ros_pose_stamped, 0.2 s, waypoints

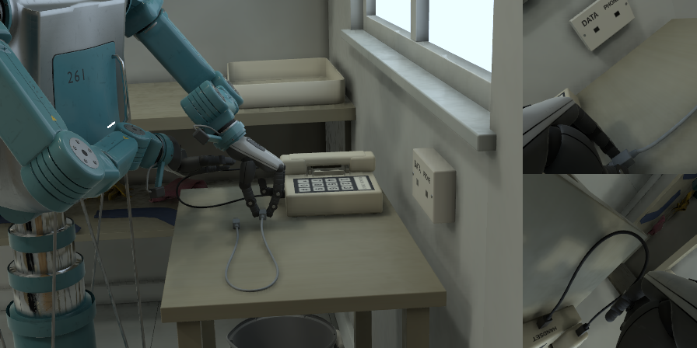R 324 168 90, 83 55 -10, -54 74 -40, 28, tips 15 17 124, 15 76 125, 6 44 74. L 434 90 30, 4 -14 -99, -93 -36 1, 2, tips 15 -33 124, 16 -55 125, 6 -44 68. Base. Camera 991 -1257 511, -37 89 -27, 93 37 -4
right_pose: {position: {x: 0.3237, y: 0.1679, z: 0.0895}, orientation: {x: -0.355, y: 0.650, z: 0.061, w: 0.669}}
right_gripper: {position: 0.0279}
right_thumb: {thumb_x: 0.0151, thumb_y: 0.0173, thumb_z: 0.1242}
right_index: {index_x: 0.0153, index_y: 0.0765, index_z: 0.1255}
right_middle: {middle_x: 0.0062, middle_y: 0.0439, middle_z: 0.0742}
left_pose: {position: {x: 0.4339, y: 0.0896, z: 0.0298}, orientation: {x: 0.821, y: -0.566, z: 0.055, w: 0.047}}
left_gripper: {position: 0.0020}
left_thumb: {thumb_x: 0.0151, thumb_y: -0.0327, thumb_z: 0.1239}
left_index: {index_x: 0.0161, index_y: -0.0554, index_z: 0.1252}
left_middle: {middle_x: 0.0062, middle_y: -0.0440, middle_z: 0.0682}
base: {forward: 0.0000, left: 0.0000, turn_left: 0.000}

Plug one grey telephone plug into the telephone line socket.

right_pose: {position: {x: 0.3268, y: 0.1653, z: 0.0935}, orientation: {x: -0.359, y: 0.650, z: 0.057, w: 0.667}}
right_thumb: {thumb_x: 0.0153, thumb_y: 0.0175, thumb_z: 0.1242}
right_middle: {middle_x: 0.0062, middle_y: 0.0440, middle_z: 0.0742}
left_pose: {position: {x: 0.4339, y: 0.1007, z: 0.0517}, orientation: {x: 0.801, y: -0.596, z: -0.004, w: 0.053}}
left_gripper: {position: 0.0000}
left_thumb: {thumb_x: 0.0163, thumb_y: -0.0451, thumb_z: 0.1199}
left_index: {index_x: 0.0181, index_y: -0.0434, index_z: 0.1205}
left_middle: {middle_x: 0.0062, middle_y: -0.0440, middle_z: 0.0659}
base: {forward: -0.0001, left: 0.0001, turn_left: 0.000}
